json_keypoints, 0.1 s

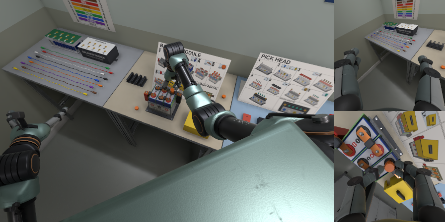R 589 -257 166, 0 0 -100, 17 -99 0, 24, tips 0 -21 145, 12 20 146, -12 20 147. L 530 282 348, 93 4 -37, -5 -97 -25, 126, tips 0 75 145, 12 -74 147, -12 -74 147. Base. Camera 116 -26 800, 47 -20 -86, -39 -92 0
{"right": {"points": [589.0, -256.9, 286.4, 585.0, -235.9, 166.3, 592.3, -278.8, 166.4], "thumb": [0.0, -20.7, 145.5], "index": [11.5, 19.9, 146.5], "middle": [-11.5, 20.0, 146.6]}, "left": {"points": [419.0, 277.2, 392.5, 526.5, 211.9, 329.9, 534.4, 353.0, 366.8], "thumb": [0.0, 75.1, 145.4], "index": [11.5, -74.1, 146.5], "middle": [-11.5, -74.1, 146.5]}, "base": [0.0, 0.0, 0.000]}

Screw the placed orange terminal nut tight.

{"right": {"points": [587.6, -257.6, 286.4, 573.1, -239.7, 166.5, 602.0, -274.5, 166.3], "thumb": [0.0, -21.7, 145.5], "index": [11.5, 20.3, 146.5], "middle": [-11.5, 19.7, 146.6]}, "left": {"points": [418.8, 277.4, 392.5, 526.3, 212.0, 330.0, 534.3, 353.2, 366.7]}, "base": [-0.1, 0.0, 0.000]}
